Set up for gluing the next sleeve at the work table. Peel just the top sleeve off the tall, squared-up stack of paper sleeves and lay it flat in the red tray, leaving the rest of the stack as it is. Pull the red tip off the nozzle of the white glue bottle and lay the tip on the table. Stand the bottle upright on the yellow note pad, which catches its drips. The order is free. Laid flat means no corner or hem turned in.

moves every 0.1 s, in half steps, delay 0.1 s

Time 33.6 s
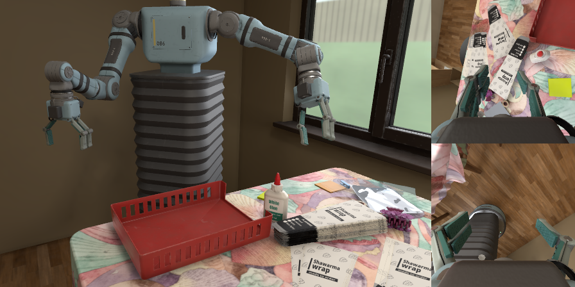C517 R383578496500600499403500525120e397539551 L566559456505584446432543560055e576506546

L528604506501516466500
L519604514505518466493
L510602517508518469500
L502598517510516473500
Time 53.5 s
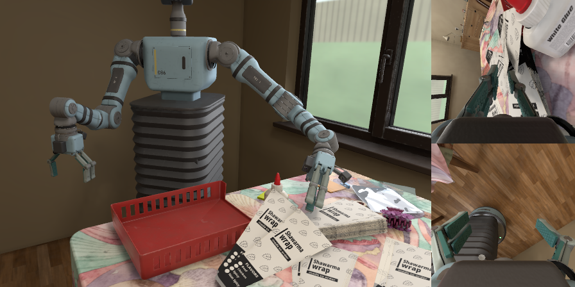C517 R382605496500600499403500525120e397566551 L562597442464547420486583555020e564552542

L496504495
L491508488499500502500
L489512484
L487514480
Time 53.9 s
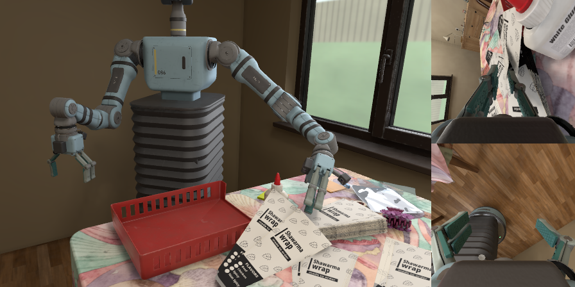C517 R382605496500600500403500525120e397566551 L561599440463546419486583554020e561553539

L488514479
L490512480
L493510482
L494508488
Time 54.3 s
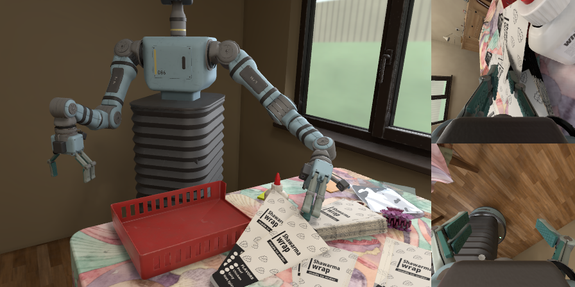C517 R382605496500600500403500525120e397566551 L558601435463546420486583554020e556554533

L498504493
hold
hold
hold
L502502504
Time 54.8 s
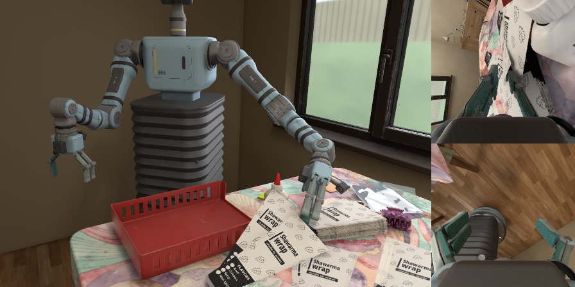C517 R382605496500600500403500525120e397566551 L558602434463546419486583554020e555554532

L502504507
L496504502
L491502496
L486500492
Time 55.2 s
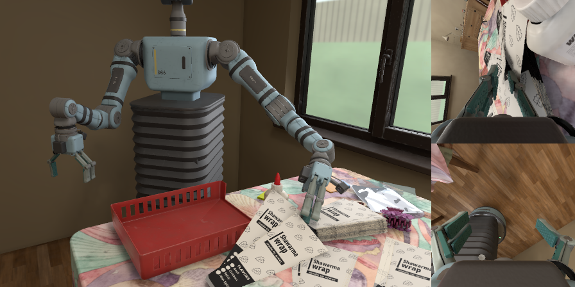C517 R382605496500600500403500525120e397566551 L558602435463546419486583554020e555554532

L488502493
L491500496
hold
L500500500
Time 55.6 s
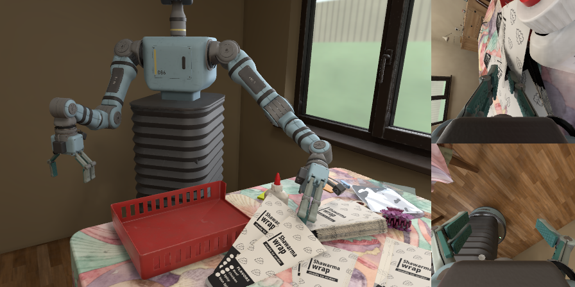C517 R382605496500600500403500525120e397566551 L555603434463546419486583554020e554555532

hold
hold
L500498500
hold
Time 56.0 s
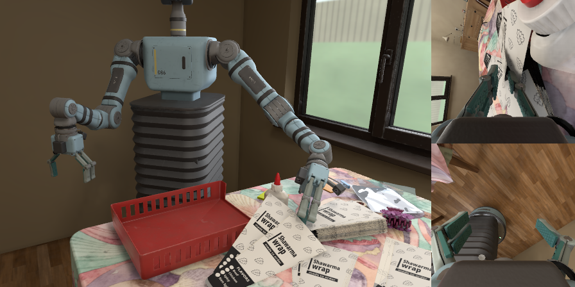C517 R382605496500600500403500525120e397566551 L556603434463546419486583554020e554555531

L496500495
L492500494500500500480
L494500495
hold
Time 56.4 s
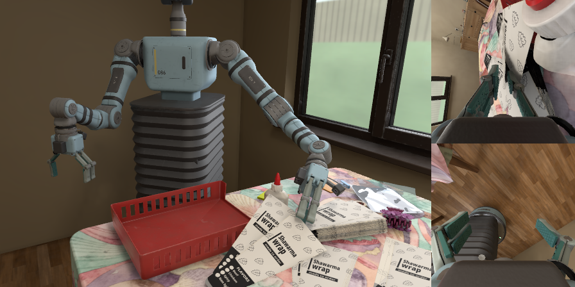C517 R382605496500600500403500525120e397566551 L555603433463547419486583554003e553555531

hold
L500498500
L500486497
L502470494
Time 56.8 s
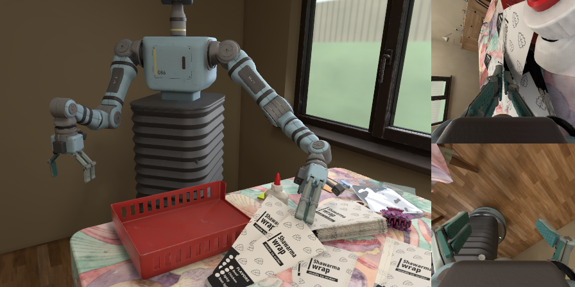C517 R382605496500600500403500525120e397566551 L555601432463547419486583554002e553555531

L505454494
L505448494
L502464497
hold
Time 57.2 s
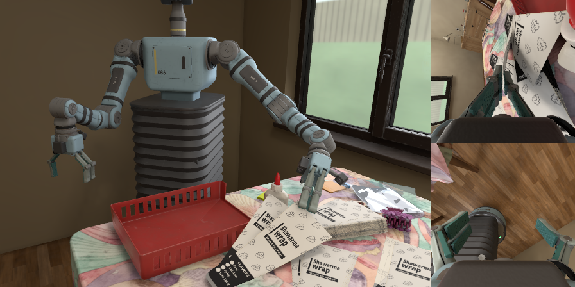C517 R382605496500600500403500525120e397566551 L556593431464547420486583555002e557553532

hold
hold
L495478494500500497500
L488454486498502493500
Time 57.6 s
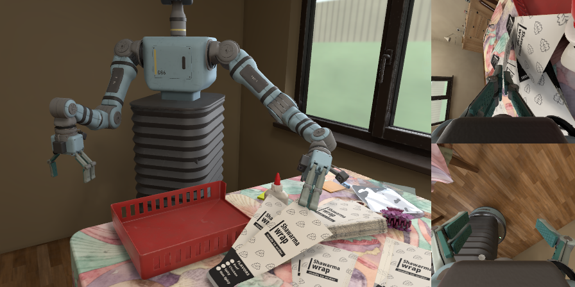C517 R383605496500600500403500525120e397566551 L555591430464547419486583554002e558552533

L483432482497504490500
L477422480496504489500
L472414477494504488500
L470414477493506490500
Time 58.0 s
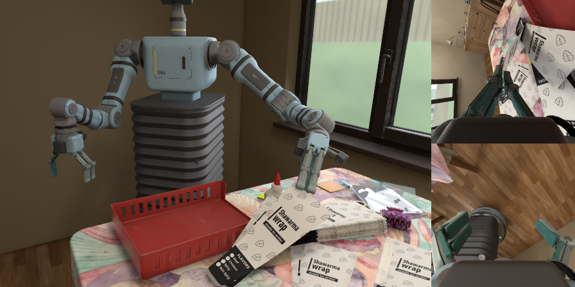C517 R382605496500600500403500525120e397566551 L552578427466548419493585553002e560550533

L468416479493506490500
L469418482494504488500
L465418484494502488500
L460416483496502489500
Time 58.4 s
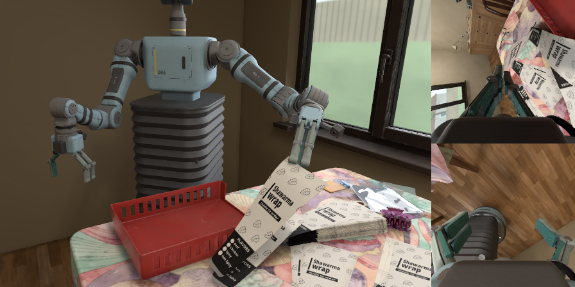C517 R383605496500600500403500525120e397566551 L545560422468547418502587549002e559546529

L459418484494504491500
L455418486494506491500
L456420495496504492500
L456420505498502493500
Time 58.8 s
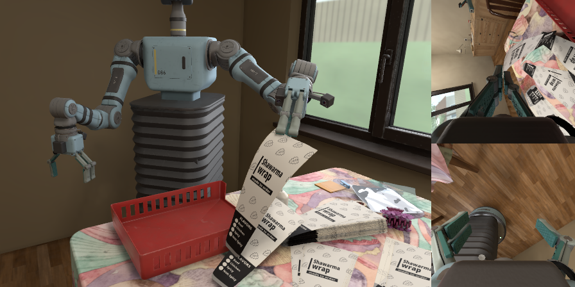C517 R382605496500600500403500525120e397566551 L535540419469547417511588546002e554542520

L452422511496502495500
L446428515496504495500
L440444520
L431460526500502497500
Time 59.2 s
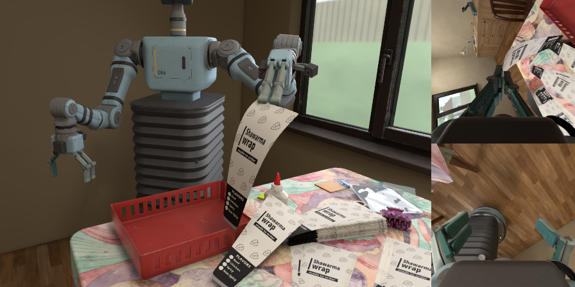C517 R382605496500600500403500525120e397566551 L524525423471547417514588545002e547540514

L426482529
L423498532500502500500
L420508533
L420510533
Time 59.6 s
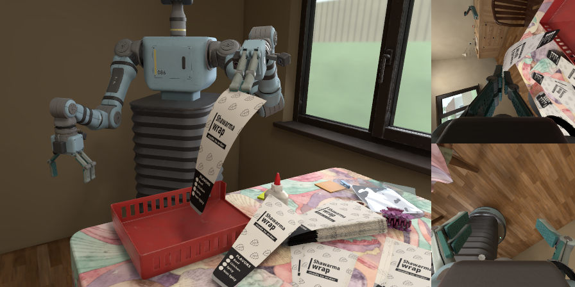C517 R382605496500600500403500525120e397566551 L511523428471547416515588544002e541543512

L422510531
L422512531
L422512531
L424512531
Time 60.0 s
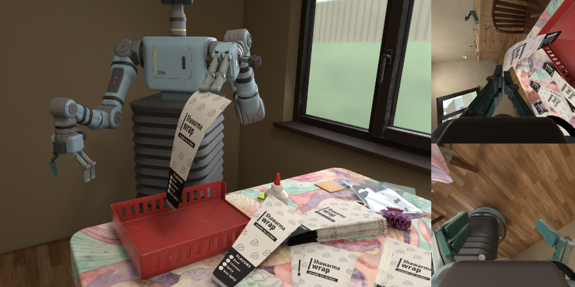C517 R382605496500600500403500525120e397566551 L492525436471546416515589544002e522551510

L434510528
L449506522
L472504511
hold
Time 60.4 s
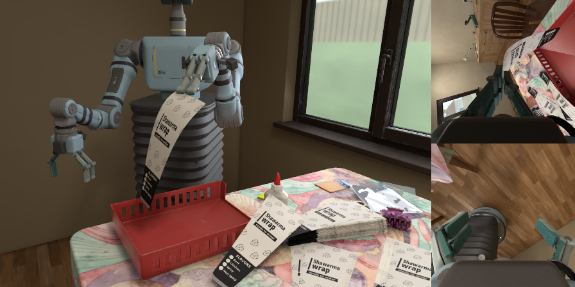C517 R382605496500600500403500525120e397566551 L481526440471547417515588544002e508554512

L500502500
hold
hold
hold
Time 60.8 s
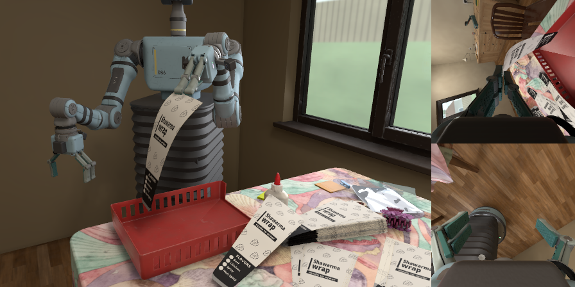C517 R383605496500600500403500525120e397566551 L482527440470547417515588545002e508554512

hold
hold
hold
hold
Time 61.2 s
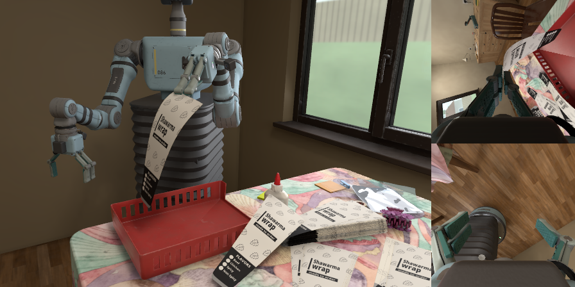C517 R382605496500600500403500525120e397566551 L481527440470547417515588545002e508554512

hold
hold
hold
hold
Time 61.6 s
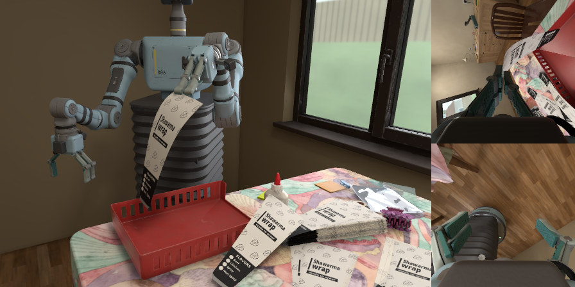C517 R382605496500600500403500525120e397566551 L481527440470547417515588545002e508554512

hold
hold
hold
hold
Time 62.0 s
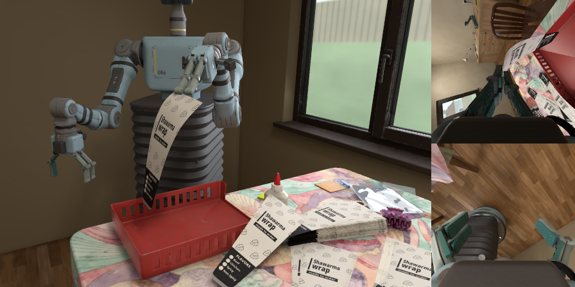C517 R382605496500600500403500525120e397566551 L481527440470547417515588545002e508554512

hold
hold
hold
hold
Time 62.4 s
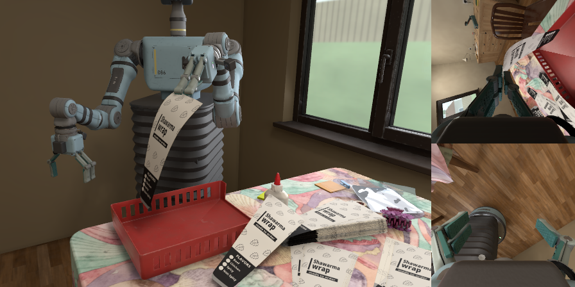C517 R382605496500600500403500525120e397566551 L481527440470547417515588545002e508554512

hold
hold
hold
hold
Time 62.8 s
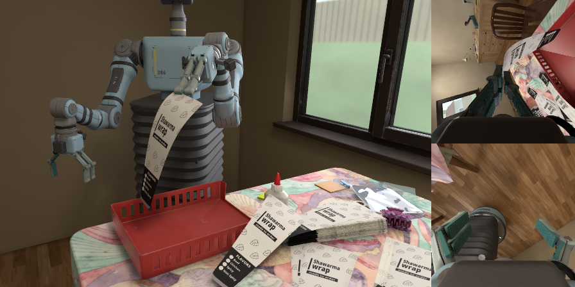C517 R382605496500600500403500525120e397566551 L481527440470547417515588545002e508554512

L496518499
L492540497
L489560494
L488570493
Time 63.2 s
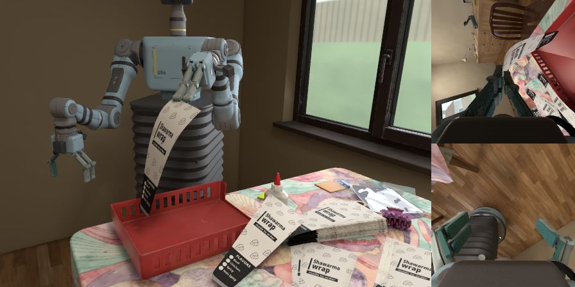C517 R382605496500600500403500525120e397566551 L480532440470547417515588545002e507557514

L488576493
L491576496
L514568511
L538560529503498500500
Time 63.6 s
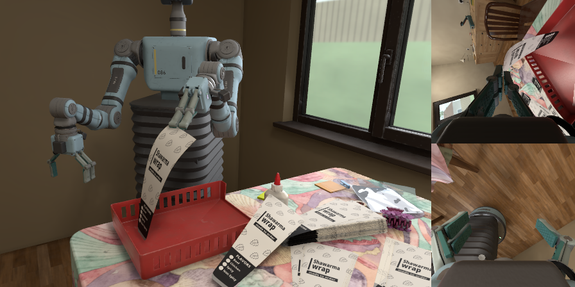C517 R382605496500600500403500525120e397566551 L478548438470547417515588544002e507565523

L557554538504498498500
L563552540505498496500
L561552538507498498500
L558556536510498497500
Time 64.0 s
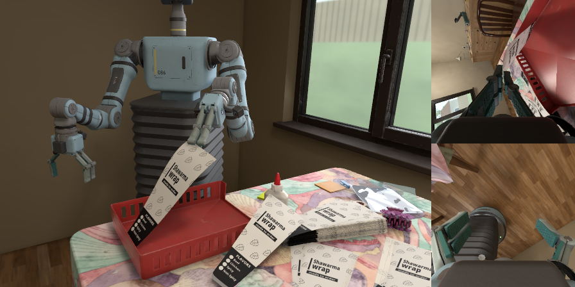C517 R383605496500600500403500525120e397566551 L492561447472550418515587547002e526572536

L552562534511498496500
L549568532511498496500
L544570528514496495500
L542572527516496495500
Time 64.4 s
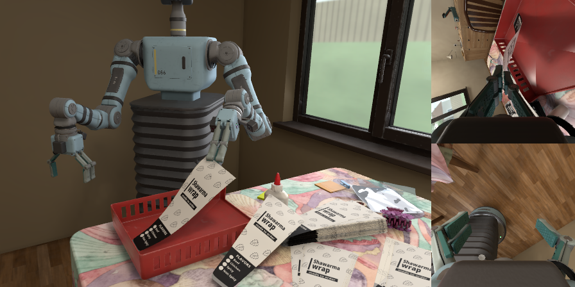C517 R382605496500600500403500525120e397566551 L502575454475557421516582554002e540572546

L538574523516498495500
L533574520518498493500
L526570515518498493500
L520564513516498495500
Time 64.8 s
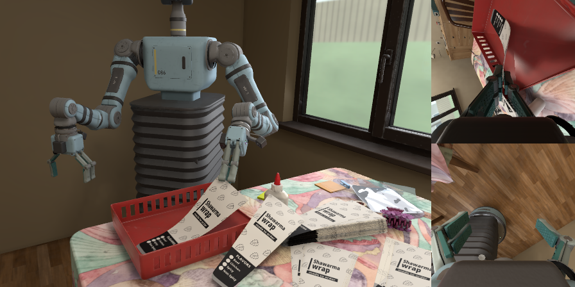C517 R382605496500600500403500525120e397566551 L508589458478565427518576563002e545571551

L514560511514500495500
L511556508511500496500
L511546506510500497500
L509534504508500499500
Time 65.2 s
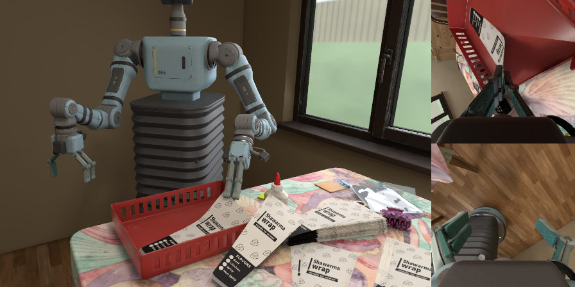C517 R382605496500600500403500525120e397566551 L512602460480573434520569570002e544572553

L505520504
hold
hold
hold
hold
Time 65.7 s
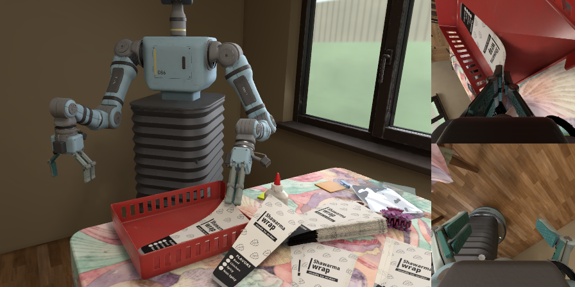C517 R382605496500600500403500525120e397566551 L512605460480574436521567571002e544573553

L500500500501500498524
hold
hold
hold
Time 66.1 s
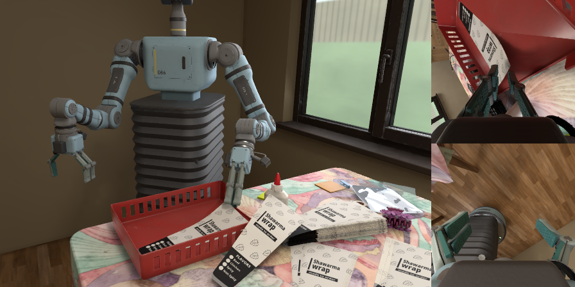C517 R382605496500600500403500525120e397566551 L512605460481574436521567571026e543573553

L499496502
L501484508
L505468514
L505444516
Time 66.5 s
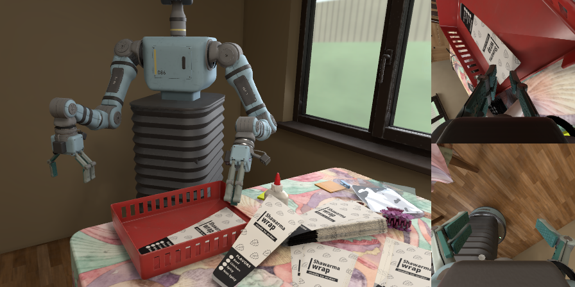C517 R382605496500600500403500525120e397566551 L512603461481574436521567571026e544572553

L507422518500498500500
L517408510502496501500
L530406503506490502503
L548414496509482502500
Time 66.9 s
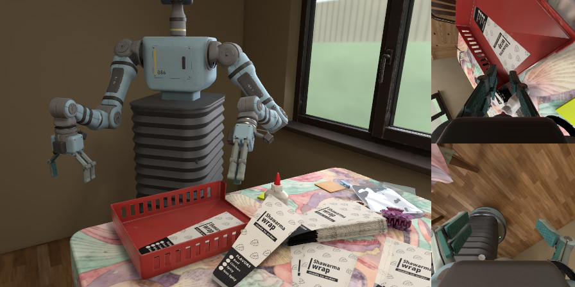C517 R382605496500600500403500525120e397566551 L515586464482575436519566572026e553566550

L565426494512474501504
L578448493512468501500
L582474497512466501500
L586494499512466501500
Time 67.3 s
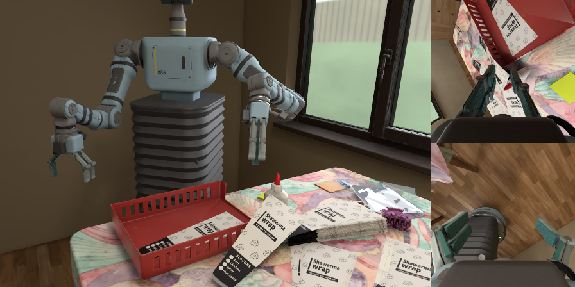C517 R382605496500600500403500525120e397566551 L531572463495580440500560580031e568546543

L587506500510464500504
L590516500507464498500
L591522498504462498500
L594532495501462498500
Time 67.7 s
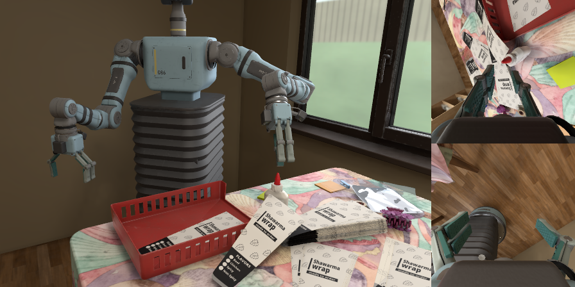C517 R382605496500600500403500525120e397566551 L550575463510583446479555581034e575535545

L592540497500464497503
L586556499500468497500
L573568502500472497500
L564580508501474496500
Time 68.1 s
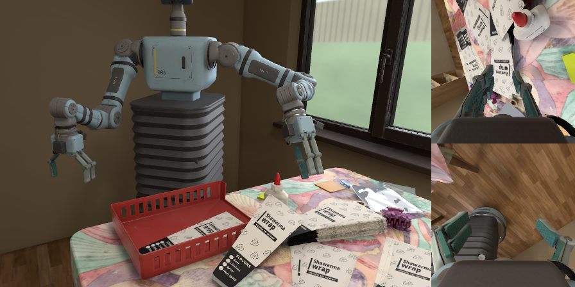C517 R382605496500600500403500525120e397566551 L568587462522583449461555574038e575537548

L553582512501480496500
L536576509501486496500
L522566504501492496500
L508552499
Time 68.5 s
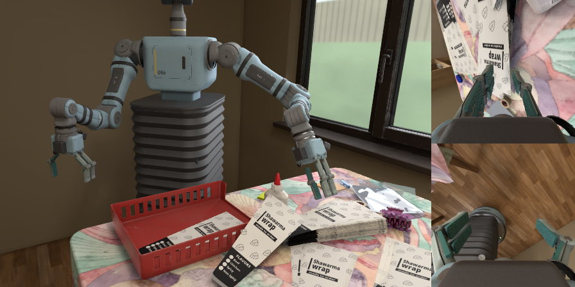C517 R383605496500600500403500525120e397566551 L576601463529583453454555570037e571545549

L502538497
L500520497
hold
hold
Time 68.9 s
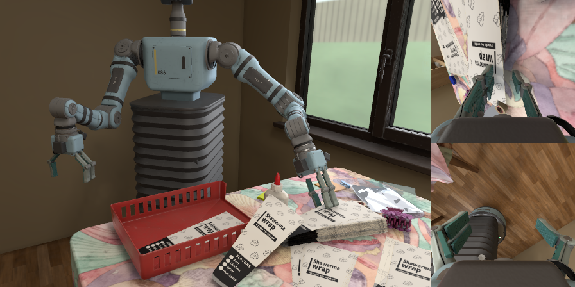C517 R382605496500600500403500525120e397566551 L577608463530583453455556570037e567552549

hold
L500502497
L501506496
L502506497
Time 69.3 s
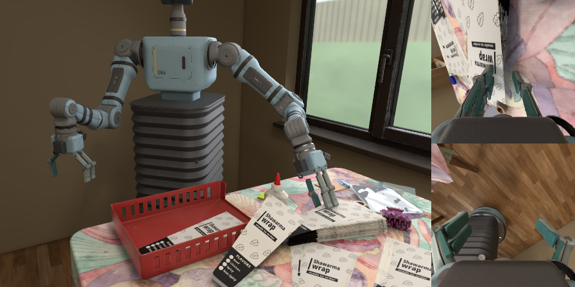C517 R382605496500600500403500525120e397566551 L577608462530583453455556570037e566553549

L501504498
hold
L500502500
hold
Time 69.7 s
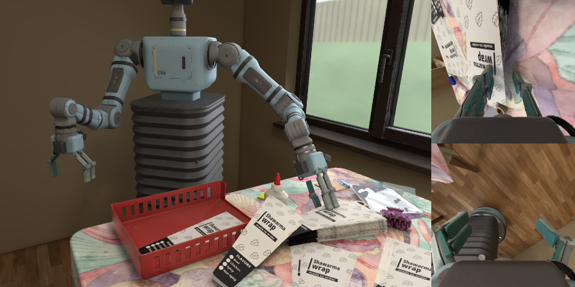C517 R382605496500600500403500525120e397566551 L578609462530583453455556570037e566553549

L500502500
L499502502
L499504502
hold
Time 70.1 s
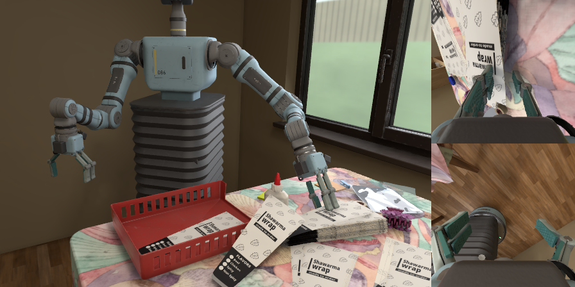C517 R382605496500600500403500525120e397566551 L577610462530583453455556569038e565554549

L500498500
hold
hold
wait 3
L508500499500504500500
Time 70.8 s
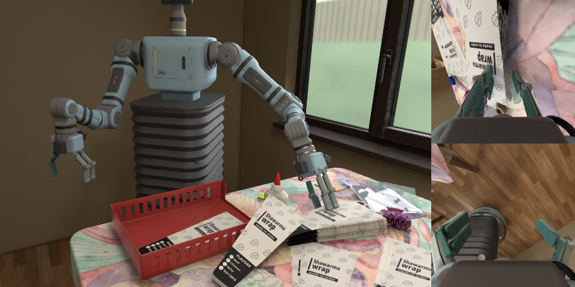C517 R382605496500600500403500525120e397566551 L577609462530583453455556569038e565554549

L516500499500508500500
L522500501500510500500
L522500501500510500500
L522500501500510500500
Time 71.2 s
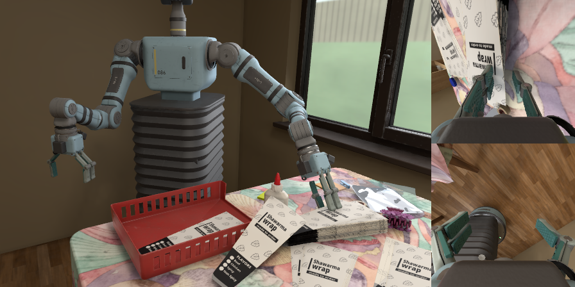C517 R382605496500600500403500525120e397566551 L581609462527583451459556572038e568551550

L522500501500510500500
L519500502500510500500
L519500502500508500500
L513500500
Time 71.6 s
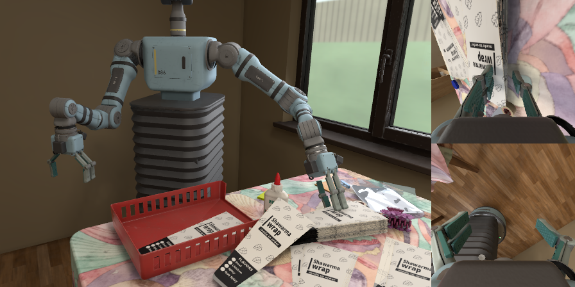C517 R382605496500600500403500525120e397566551 L585609462523583449464556575038e570547550

L506500499500502500500
hold
hold
hold
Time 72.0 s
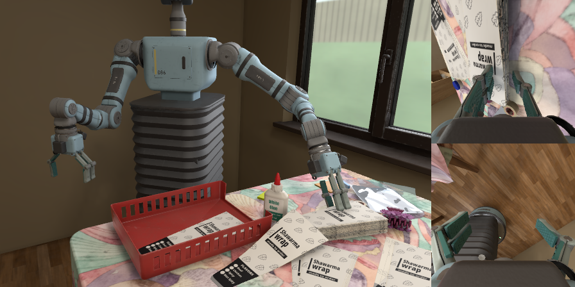C517 R382605496500600500403500525120e397566551 L586609462522583449465556575038e571547550

hold
L500500500
R500492500e500492500 L500492500e498494499
R500478500e500478500 L500480500e498480499
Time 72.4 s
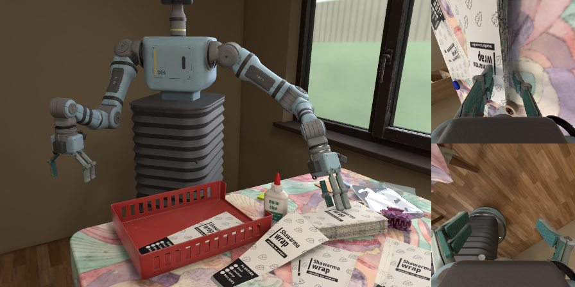C517 R382605496500600500403500525120e397566551 L586609462523583449465556575038e571547550

R500462500e500462500 L500464500e498464499
R500452500e500456500 L499452502e501454498
R500446500e500452497 L499442502e506446499
R499450502e498456499 L499448502e503452500
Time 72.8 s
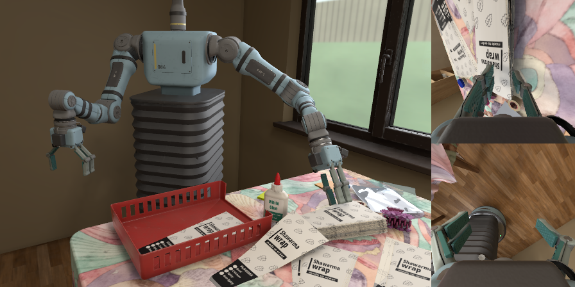C517 R383598495500600499403500525120e397559551 L586602462523583449465556575038e571540550

R499456502e500458500 L500458500e498458499
R500460500e500458500 L500460500e498460499
R500460500e500458500 L500458500e498460499
R500458500e500458500 L500458500e498458499
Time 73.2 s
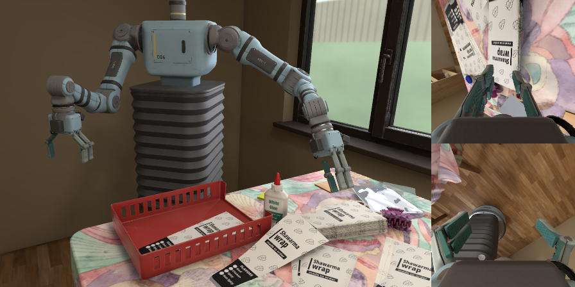C517 R382587496500600500403500525120e397548551 L586591462523583449465556575038e572528550

R500462500e500458503 L500462500e496462499
R500476500e502464504 L499476502e491474498
hold
L500498500
